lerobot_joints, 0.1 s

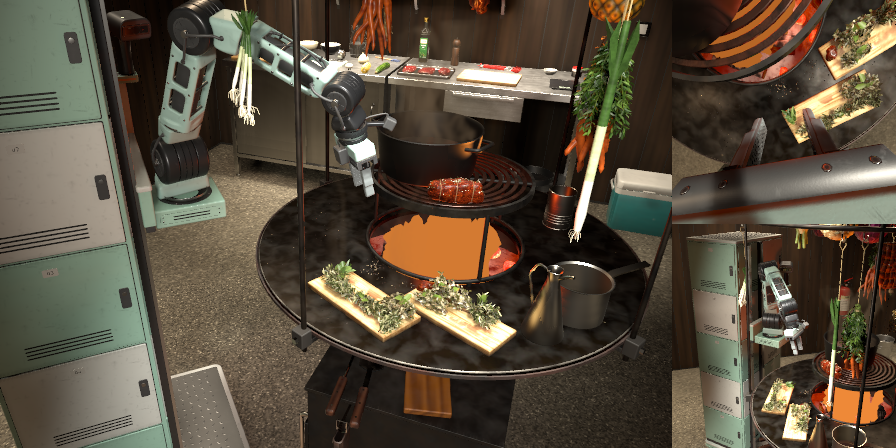R joints 76 20 32 99 1 55 -47, 571 -484 245, 25 3 -97, 0 -100 -3, 48. Torso joints 810. Camera 54 -1527 776, 35 81 -48, 92 -39 1
{"j1.pos": 76.5, "j2.pos": 20.3, "j3.pos": 32.0, "j4.pos": 99.1, "j5.pos": 1.1, "j6.pos": 54.8, "j7.pos": -47.2, "grip.pos": 43, "t1.pos": 810.4}

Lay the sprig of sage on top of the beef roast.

{"j1.pos": 73.8, "j2.pos": 23.1, "j3.pos": 30.0, "j4.pos": 103.6, "j5.pos": -5.1, "j6.pos": 50.6, "j7.pos": -48.7, "grip.pos": 43, "t1.pos": 810.4}
